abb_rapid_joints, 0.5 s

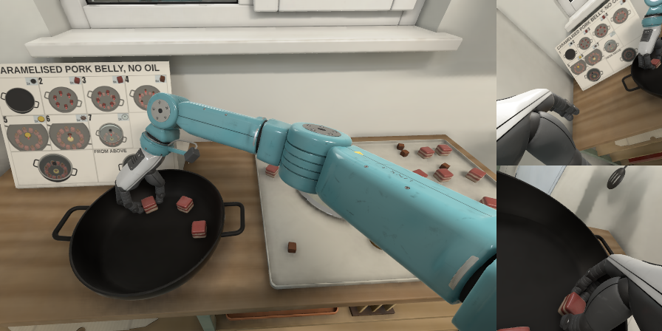R joints 94 6 -73 51 101 -72 -57, 615 29 28, 0 0 -100, -11 99 0, 28, tips 15 24 125, 21 67 126, 4 67 126. L joints 82 70 -12 134 90 -115 51, 410 330 264, 0 0 -100, -100 0 0, 96, tips 15 12 123, 21 -106 124, 4 -106 125. Torso joints 149. Base. Head -26 42. Camera 218 -36 436, 67 -32 -66, -43 -90 0
T_ROB_R: MoveAbsJ [93.7,5.8,-73.1,51.3,100.7,-72.0,-57.3], vmax, fine, tool0;
T_ROB_R: g_MoveTo 28.1;
T_ROB_R: Set_thumb [15.4,24.1,124.7];
T_ROB_R: Set_index [21.0,67.0,125.6];
T_ROB_R: Set_middle [3.8,67.4,125.7];
T_ROB_L: MoveAbsJ [82.5,70.1,-12.0,133.9,89.6,-115.3,50.8], vmax, fine, tool0;
T_ROB_L: g_MoveTo 96.0;
T_ROB_L: Set_thumb [15.2,12.0,123.1];
T_ROB_L: Set_index [21.2,-105.7,124.2];
T_ROB_L: Set_middle [4.1,-106.2,125.3];
Set_torso [148.7];
Set_base [0.0,0.0,0.0];
Set_head [-25.6,41.6];

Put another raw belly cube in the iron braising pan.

T_ROB_R: MoveAbsJ [97.9,22.5,-71.5,73.1,101.0,-70.2,-38.1], vmax, fine, tool0;
T_ROB_R: g_MoveTo 38.7;
T_ROB_R: Set_thumb [15.3,19.4,124.7];
T_ROB_R: Set_index [21.1,73.5,125.6];
T_ROB_R: Set_middle [3.8,73.9,125.7];
T_ROB_L: MoveAbsJ [82.6,70.0,-12.1,134.0,89.5,-115.4,50.9], vmax, fine, tool0;
Set_head [-25.4,41.6];
